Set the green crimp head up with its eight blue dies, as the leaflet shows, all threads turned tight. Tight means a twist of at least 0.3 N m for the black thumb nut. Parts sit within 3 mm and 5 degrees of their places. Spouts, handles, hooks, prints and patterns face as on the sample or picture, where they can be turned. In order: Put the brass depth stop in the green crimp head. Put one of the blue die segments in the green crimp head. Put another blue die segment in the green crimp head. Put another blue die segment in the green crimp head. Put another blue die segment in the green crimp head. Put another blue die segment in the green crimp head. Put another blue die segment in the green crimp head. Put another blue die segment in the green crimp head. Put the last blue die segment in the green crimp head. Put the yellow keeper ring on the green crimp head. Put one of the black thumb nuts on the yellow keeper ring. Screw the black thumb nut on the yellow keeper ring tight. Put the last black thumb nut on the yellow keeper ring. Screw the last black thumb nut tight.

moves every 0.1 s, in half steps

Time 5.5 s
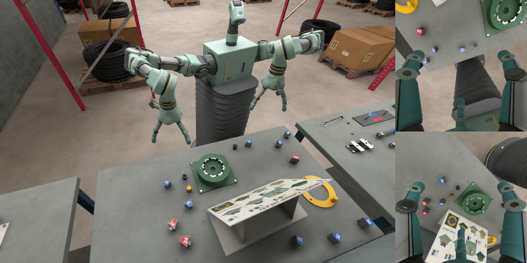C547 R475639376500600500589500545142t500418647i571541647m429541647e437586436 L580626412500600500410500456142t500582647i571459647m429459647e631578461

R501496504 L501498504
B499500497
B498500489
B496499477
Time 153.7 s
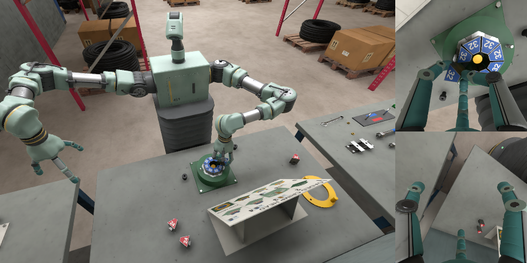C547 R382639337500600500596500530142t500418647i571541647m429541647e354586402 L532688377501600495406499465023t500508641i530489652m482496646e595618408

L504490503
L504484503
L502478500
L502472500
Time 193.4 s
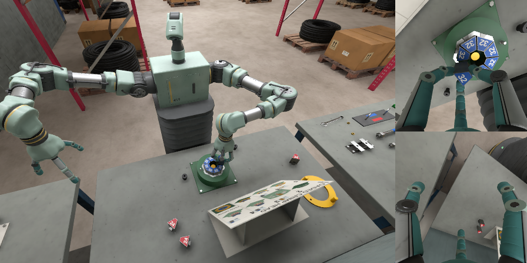C547 R382639337500600500596500530142t500418647i571541647m429541647e354586402 L532683376501600499404501472028t500525648i516488647m483488647e594616407

L500514502
L500512502
L500512502
L500512502
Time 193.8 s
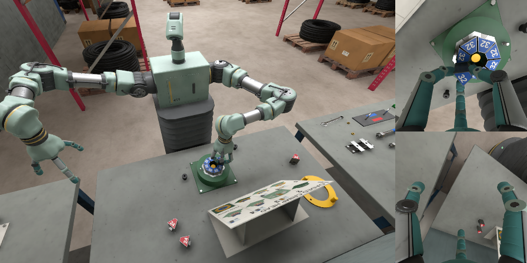C547 R382639337500600500596500530142t500418647i571541647m429541647e354586402 L532685376501600499404501472028t500525648i516488647m483488647e594617407

L499510504
L501508504
L501504504
hold
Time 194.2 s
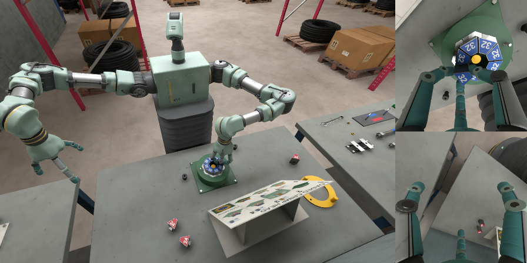C547 R382639337500600500596500530142t500418647i571541647m429541647e354586402 L532688376501600499404501472028t500525648i516488647m483488647e594619406

L502498502
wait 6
L501496504
L501498504
L501502504
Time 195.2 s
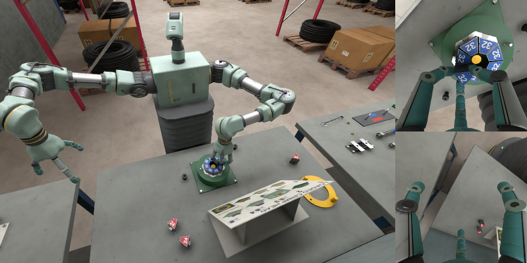C547 R382639337500600500596500530142t500418647i571541647m429541647e354586402 L532688376501600499404501472028t500525648i516488647m483488647e594619406

L502506502
L502510502
L502512502
L502512502
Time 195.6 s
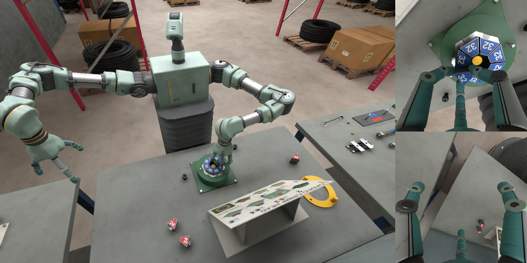C547 R382639337500600500596500530142t500418647i571541647m429541647e354586402 L532690376501600499404501472028t500525648i516488647m483488647e594620406

L501512504
L501512504
L501514504
L502514502
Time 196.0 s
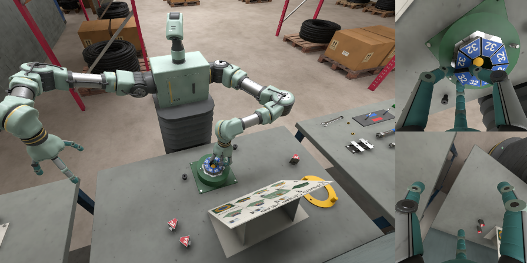C547 R382639337500600500596500530142t500418647i571541647m429541647e354586402 L532692376501600499404501472028t500525648i516488647m483488647e594622406

L502512502
L502512502
L502510502
hold
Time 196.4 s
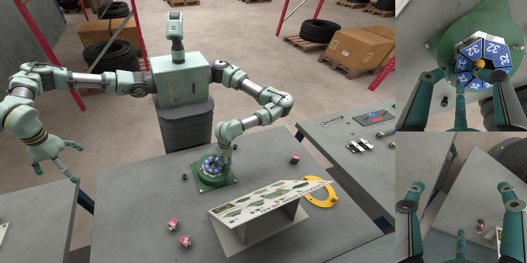C547 R382639337500600500596500530142t500418647i571541647m429541647e354586402 L532695376501600499404501472028t500525648i516488647m483488647e594623406

L502502502
hold
L502496502
hold
hold
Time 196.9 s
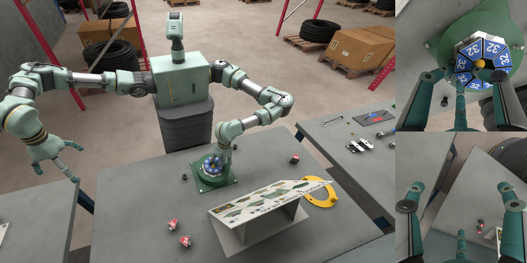C547 R382639337500600500596500530142t500418647i571541647m429541647e354586402 L532695376501600499404500472028t500525648i516488647m483488647e594623406

hold
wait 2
L501498504t500497499i500502500m500502500
Lt500499500i500501500m500501500
L502490502t500501500i501500500m499500500
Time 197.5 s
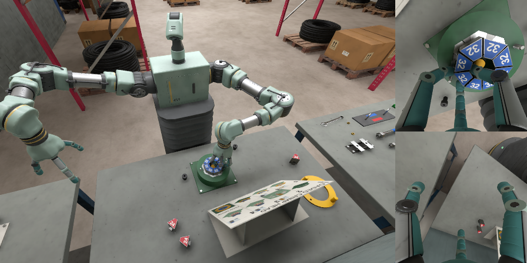C547 R382639337500600500596500530142t500418647i571541647m429541647e354586402 L532694376501600499404501472029t500526648i516487647m483487647e594623406

L502478502t500501500i502499500m498500500
L502458502t500502500i503499500m497499500
L502436502t500503499i504498499m496498499
L510420502500498500500t500509498i511496499m489495499
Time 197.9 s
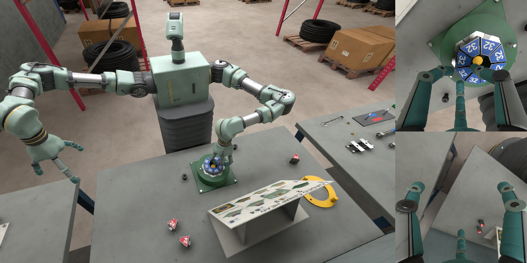C547 R382639337500600500596500530142t500418647i571541647m429541647e354586402 L532689376501600499404500472036t500529648i519486647m480486647e594620407

L525414498500494500500t500506498m491496499
L558424494500486500500t500503499i508498500m493498500
L592438488500478500500t500499500
L629462483500468500500
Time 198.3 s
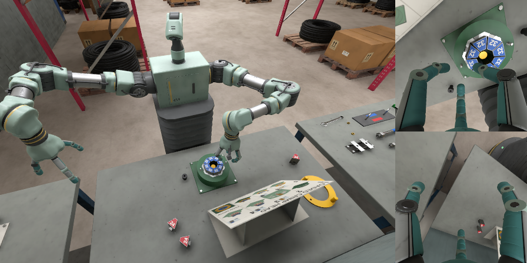C547 R382639337500600500596500530142t500418647i571541647m429541647e354586402 L540678374501600499406501465050t500534647i528483647m472483646e598612411

L657484478500462502500
L673504477500456502500
L679520476500454500500
L681530476500454500500
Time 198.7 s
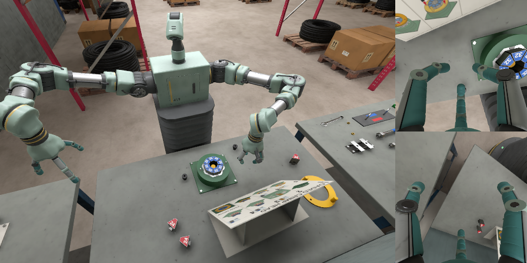C547 R382639337500600500596500530142t500418647i571541647m429541647e354586402 L565678370500600499416500445050t500533647i528483647m472483646e608612424

L682536474500454500500
L682538474500454500500
L684538475500454500500
L683538477500454500500
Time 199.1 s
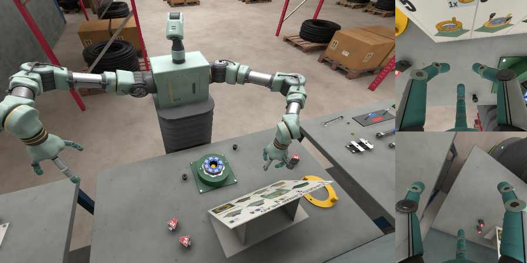C547 R382639337500600500596500530142t500418647i571541647m429541647e354586402 L592684366500600500432500427050t500533647i528483647m472483646e614616432

L683538477498454498500
L681538476498454498500
L679538476498456498500
L665534477500458498500
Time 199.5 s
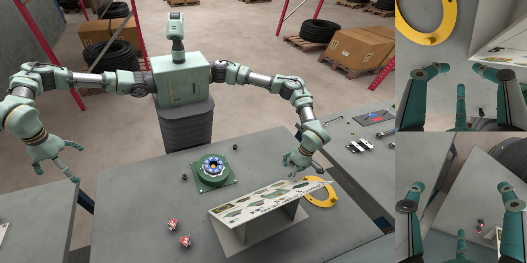C547 R382639337500600500596500530142t500418647i571541647m429541647e354586402 L619690362500600500450500413050t500533647i528483647m472483646e614619433

L648530480500464500500
L619524483498470500500
L590518488498478500500
L556510492498484498500
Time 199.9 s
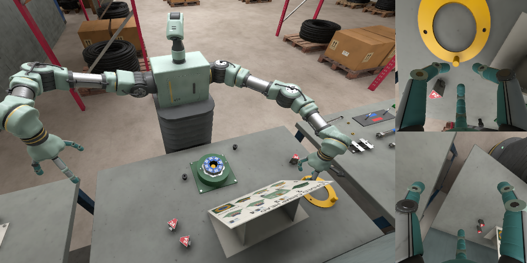C547 R382639337500600500596500530142t500418647i571541647m429541647e354586402 L637694359499600500465500406050t500533647i528483647m472483646e609624424

hold
hold
hold
L501498504
hold
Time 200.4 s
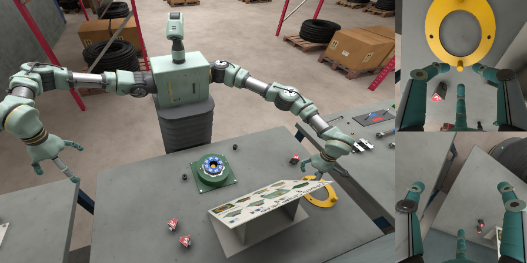C547 R382639337500600500596500530142t500418647i571541647m429541647e354586402 L640695359500600500467500405050t500533647i528483647m472483646e606625420

hold
L497500504t500498500i498501500m501501500
L497504506t500495500i495503500m504503500
L499516506t500495500
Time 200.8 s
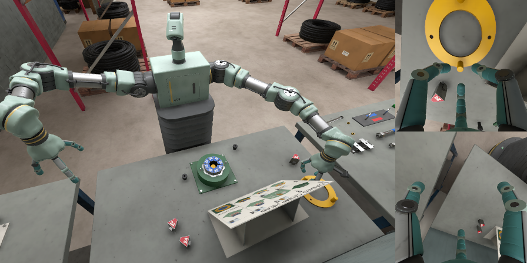C547 R382639337500600500596500530142t500418647i571541647m429541647e354586402 L640695359500600500467500405045t500530647i526485647m473485646e606625420

L499528508t500495500i495503500m504502500
L501542506t500496500m504502500
L499550506t500493498i491506497m509505497
L499550506t500498500i499501500m502501500
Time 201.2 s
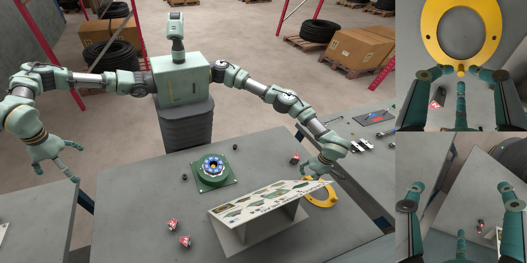C547 R382639337500600500596500530142t500418647i571541647m429541647e354586402 L640702359500600500467500405031t500524646i520489646m480488645e605629419

L497544506t500493498i491506497m508505497
L497530504t500502501i503498501m498499501
L497518504m498499501
L499508504
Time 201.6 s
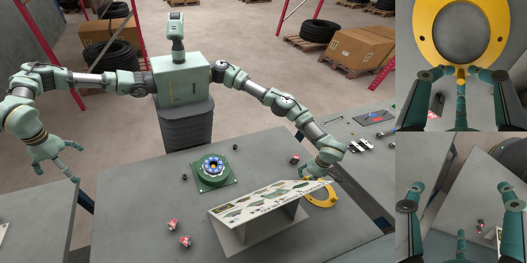C547 R382639337500600500596500530142t500418647i571541647m429541647e354586402 L640707359500600500467500405031t500524646i520488646m480488646e603632418

hold
hold
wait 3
L497498506
L493496507
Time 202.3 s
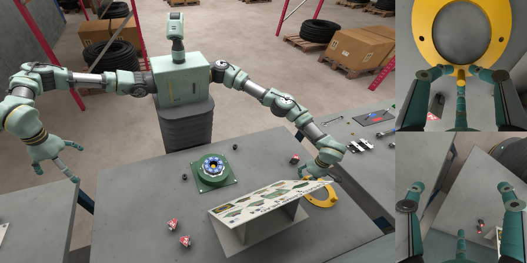C547 R382639337500600500596500530142t500418647i571541647m429541647e354586402 L640707359500600500467500405034t500525647i521488646m479488646e603633417

hold
hold
hold
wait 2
Lt500495500i496502500m504502500
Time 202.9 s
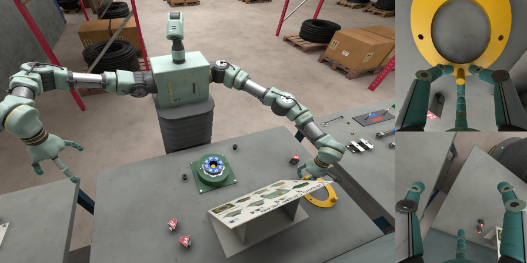C547 R382639337500600500596500530142t500418647i571541647m429541647e354586402 L640707359500600500467500405034t500525647i521488646m479488646e604632419

hold
Lt500495500i496502500
Lt500495500i496502500m504502500
Lt500495500i496502500m504502500
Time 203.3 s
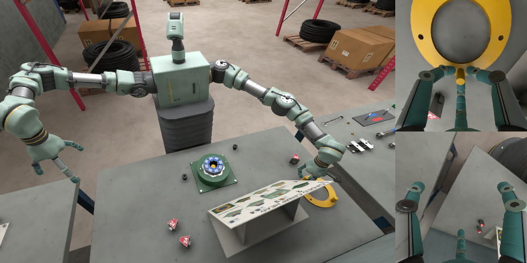C547 R382639337500600500596500530142t500418647i571541647m429541647e354586402 L640707359500600500467500405024t500519647i517490646m483490646e604632419

Lt500495500i496502500m504502500
Lt500495500i496503500m504502500
Lt500495500i496503500m504503500
Lt500495500i496503500m502501500
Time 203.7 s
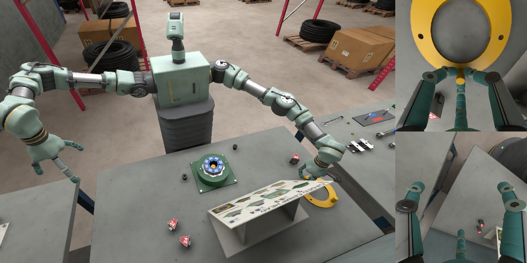C547 R382639337500600500596500530142t500418647i571541647m429541647e354586402 L640707359500600500467500405015t500514647i514492647m486492647e604632419

Lt500494497i492505496m508505496
Lt500481488i477513483m523514483
Lt500472479i466520469m534520469
Lt500477485i472516477m528516477
Li473516479m528516479
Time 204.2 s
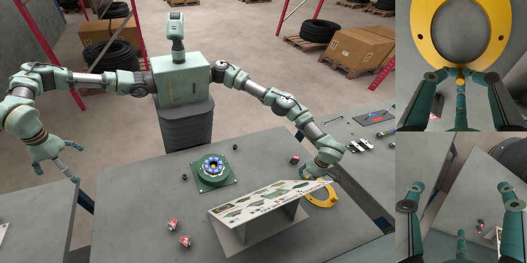C547 R382639337500600500596500530142t500418647i571541647m429541647e354586402 L640707359500600500467500405010t500511646i512493646m488493645e604632419

Lt500479487
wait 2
L499484504
L499470504
L497442504
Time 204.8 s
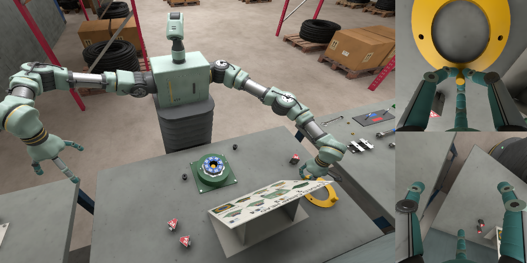C547 R382639337500600500596500530142t500418647i571541647m429541647e354586402 L640705359500600500467500405010t500511646i512493646m488493645e604632419

L493418507500496500500
L478392510500480500500i472515478
L458374517500460500500t500476484i469517474m531517475
L435360523500434500500t500473481i466519470m534519471
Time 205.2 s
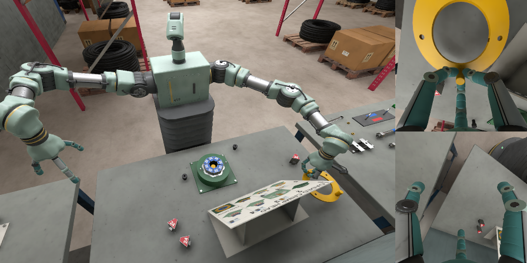C547 R382639337500600500596500530142t500418647i571541647m429541647e354586402 L637690360500600500478500402010t500511646i512493646m488493645e609623424

L418350528502414500500t500470478i463520465m536521466
L405346531502402500500
L399342532504396501500
L397342532504394501500m536520467
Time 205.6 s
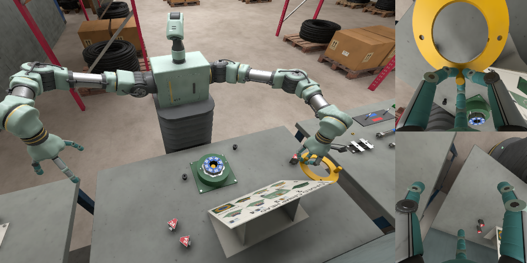C547 R382639337500600500596500530142t500418647i571541647m429541647e354586402 L623668364500600501526501403010t500511645i512493646m488493645e614611433

L397342532504392499500
L397342532504392499500
L393348529504394499500
L383372517504400499500
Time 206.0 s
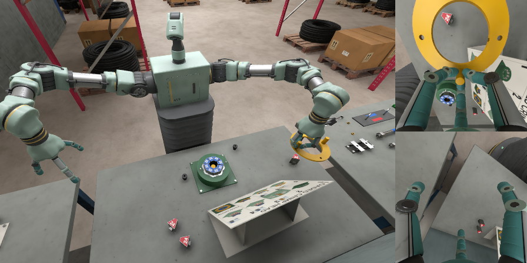C547 R382639337500600500596500530142t500418647i571541647m429541647e354586402 L608645368499600502573502431010t500511645i512493646m488493645e613600437

L367402502504408499500
L349440482504418499500
L335468468502424498500
L328492460502430498500e445516402
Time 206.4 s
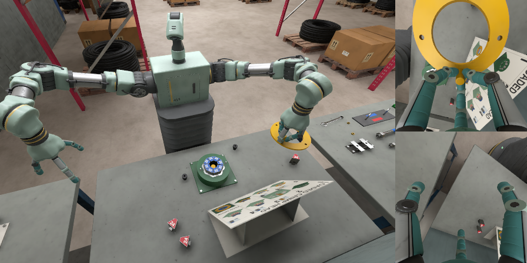C547 R382639337500600500596500530142t500418647i571541647m429541647e354586402 L589636367499600503593502463010t500511645i512493646m488493645e609594431

L329512458502430498500
L339542466502430498500
L350574475502426498500
L364604485502424498500
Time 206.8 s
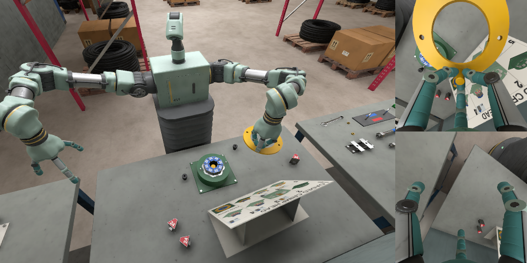C547 R382639337500600500596500530142t500418647i571541647m429541647e354586402 L561642360499600503600500503010t500511645i512493646m488493645e601600416

L374624491502422498500
L379636494502420498500
L381640494502420498500
L383640495502420498500
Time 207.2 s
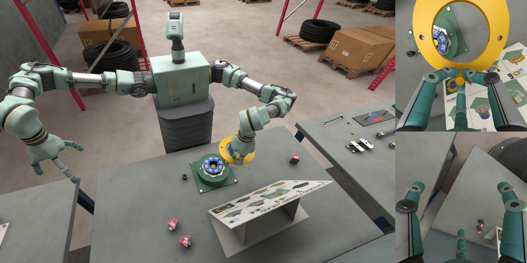C547 R382639337500600500596500530142t500418647i571541647m429541647e354586402 L543663358499600504591499542010t500511645i512493646m488493645e593617406

L387634496502424498500
L405614497502434498500
L425588498502448498500
L455554502
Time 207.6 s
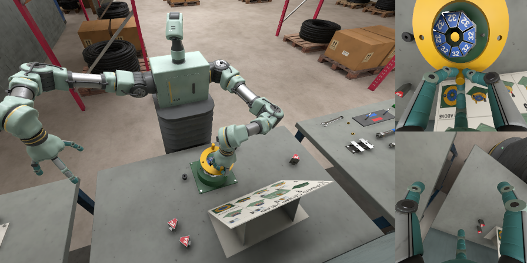C547 R382639337500600500596500530142t500418647i571541647m429541647e354586402 L529680357499600505572498570010t500511645i512493646m488493645e583634399

L477526502500482500500
hold
hold
hold
hold
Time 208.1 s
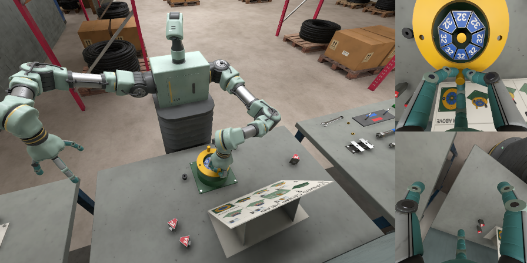C547 R382639337500600500596500530142t500418647i571541647m429541647e354586402 L527682357498600505568498573010t500511645i512493646m488493645e581637399

Lt500471479i463520464m536519468
hold
L504498503502500500500
hold
L506498501
hold
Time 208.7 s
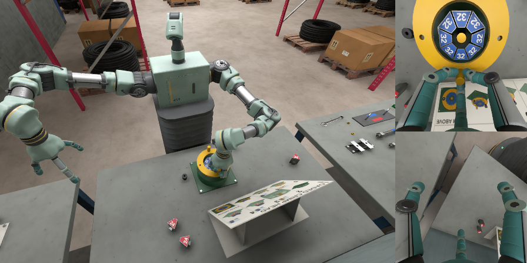C547 R382639337500600500596500530142t500418647i571541647m429541647e354586402 L527682357498600505568497573010t500511645i512493646m488493645e581637399

hold
L502496502
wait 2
L501498504
L502502502
L502508502
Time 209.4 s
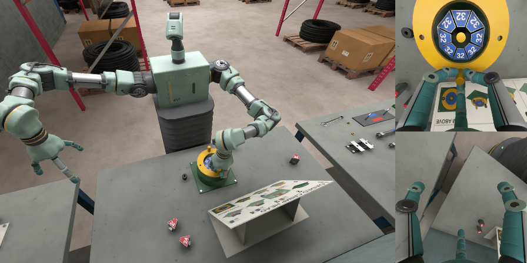C547 R382639337500600500596500530142t500418647i571541647m429541647e354586402 L527682357498600505568497573010t500511645i512493646m488493645e581637399

L502510500502500502500
L502512500
L502512502
L502514502
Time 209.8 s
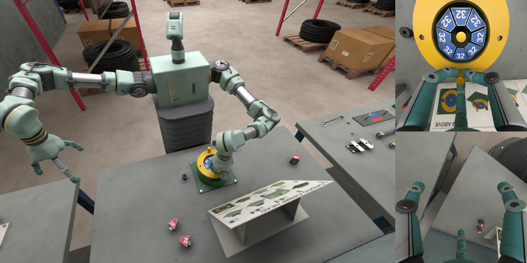C547 R382639337500600500596500530142t500418647i571541647m429541647e354586402 L527685356498600506568498573010t500511645i512493646m488493645e581639399

L501514504
L501514504
L501514504
L502514502i462520463m537519468
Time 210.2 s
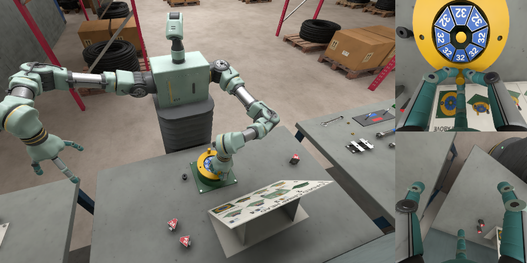C547 R382639337500600500596500530142t500418647i571541647m429541647e354586402 L527687357497600506568497573010t500511645i512493646m488493645e581641399

L502514502
L502514502
L502514502
L501514504
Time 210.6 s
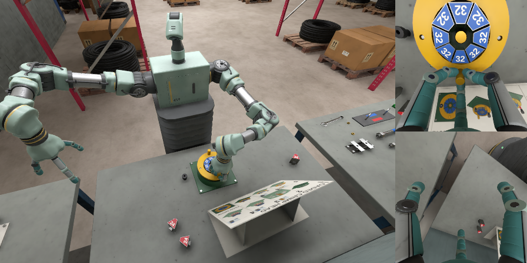C547 R382639337500600500596500530142t500418647i571541647m429541647e354586402 L527689357497600506568498573010t500511645i512493646m488493645e581642400

L501512504
L502512502
L502512502
L502510502
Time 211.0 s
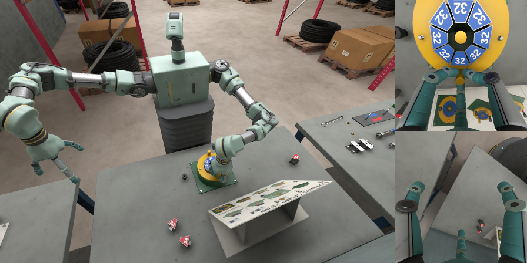C547 R382639337500600500596500530142t500418647i571541647m429541647e354586402 L527692357497600506568497573010t500511645i512493646m488493645e581644400

hold
hold
hold
L502498502
hold
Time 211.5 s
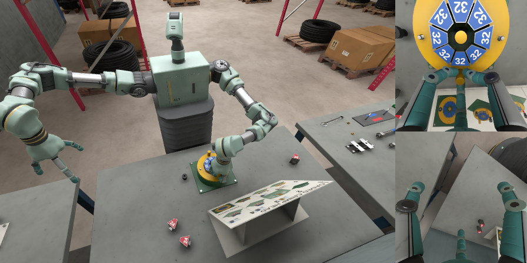C547 R382639337500600500596500530142t500418647i571541647m429541647e354586402 L527692357497600505568498573010t500511645i512493646m488493645e581644400

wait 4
Lt500479487i470515476m528514480
Lt500494497i490505495m509504496
Lt500501500i501500500m499500500
Lt500502500i502499500m498499500
Lt500503500i502499500m498499500
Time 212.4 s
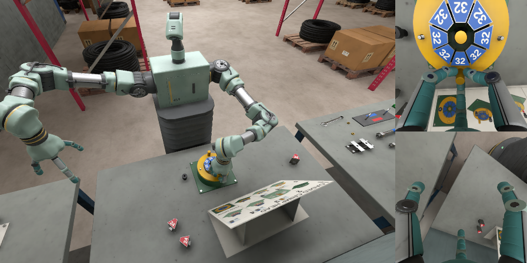C547 R382639337500600500596500530142t500418647i571541647m429541647e354586402 L527692357497600506568498573014t500513646i514492646m486492646e581644400

Lt500505500i503498500m497498500
Lt500515500i512493500m488493500
Li511494500m489494501
Li508496500m492496501
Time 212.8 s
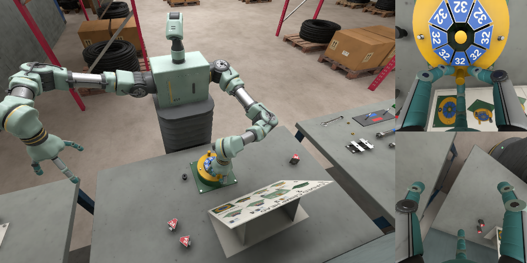C547 R382639337500600500596500530142t500418647i571541647m429541647e354586402 L527692357497600506568497573029t500522646i520488646m481488646e580644400

hold
L502494502
L502488502t500500501
L501476504
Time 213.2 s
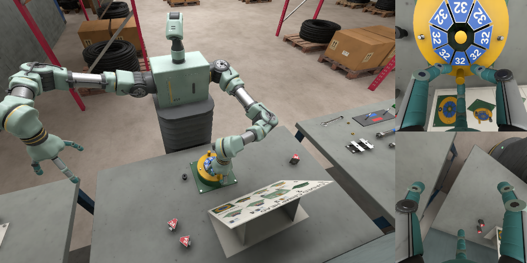C547 R382639337500600500596500530142t500418647i571541647m429541647e354586402 L527692357497600506568497573041t500529646i525486646m475486647e581644400

L506458511498504500500
L514446525498512502500
L529442554498526502500
L545450586498540502500
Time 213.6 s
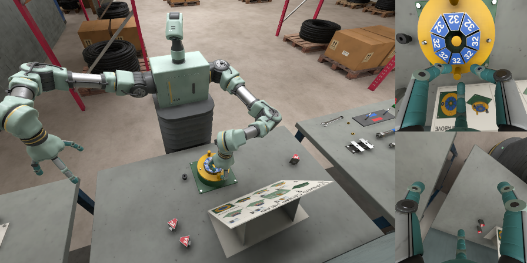C547 R382639337500600500596500530142t500418647i571541647m429541647e354586402 L529685360497600505573498568041t500529647i525486646m475486647e583640401

L563466619496556501500
L577482644496568501500
L585498658496576501500
L586510662496580501500
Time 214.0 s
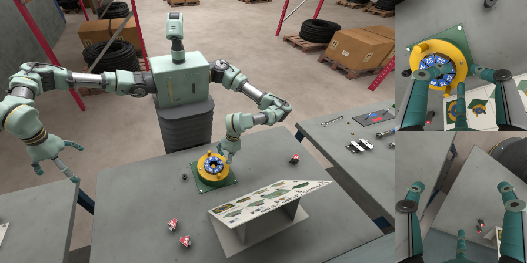C547 R382639337500600500596500530142t500418647i571541647m429541647e354586402 L540682380498600503592500540041t500529647i525486646m475486647e598637413

L585530660496582501500
L580548653496580499500
L574564642496576499500
L564570626496570499500
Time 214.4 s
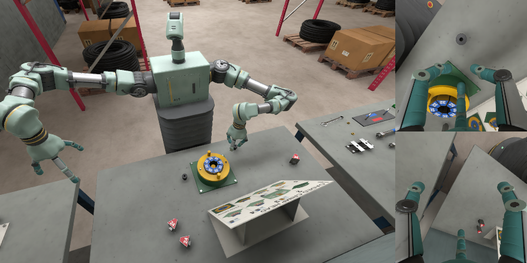C547 R382639337500600500596500530142t500418647i571541647m429541647e354586402 L551688400499600501600501505041t500529647i525486646m475486647e612637433

L551562599498556500500
L536548572500540500500
L521528542500524500500
hold
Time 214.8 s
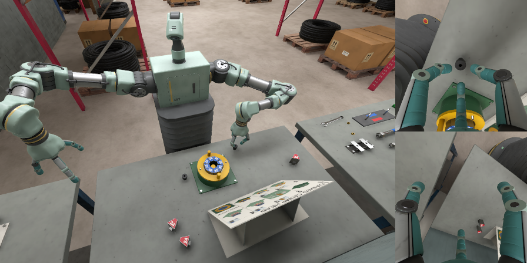C547 R382639337500600500596500530142t500418647i571541647m429541647e354586402 L558697413500600500598500479041t500529647i525486646m475486647e618638448

L504504509
hold
hold
L500500502
L500506502
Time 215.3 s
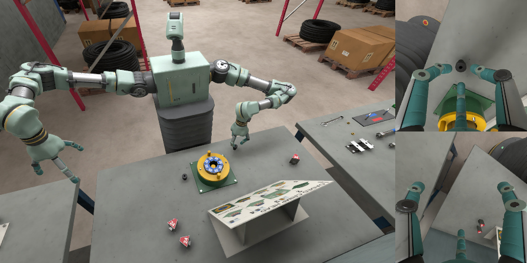C547 R382639337500600500596500530142t500418647i571541647m429541647e354586402 L558697414500600500597500478041t500529647i525486646m475486647e619638450

L500514502
L500528502
L500540502
L499546504
